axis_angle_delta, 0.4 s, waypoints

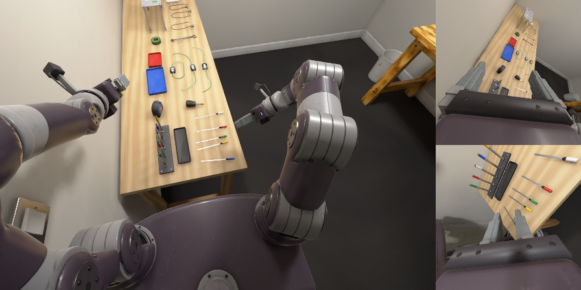R 457 -205 154, 4 79 -61, 62 -49 -60, 29. L 473 192 415, 86 1 -51, 18 -94 29, 94. Camera 6 -15 829, 48 -11 -87, -22 -98 0

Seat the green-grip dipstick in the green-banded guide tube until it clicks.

right position: 2.5 1.3 -5.2; rotation: -0.18 -0.71 0.69 38.4
left position: 0.0 0.0 0.0
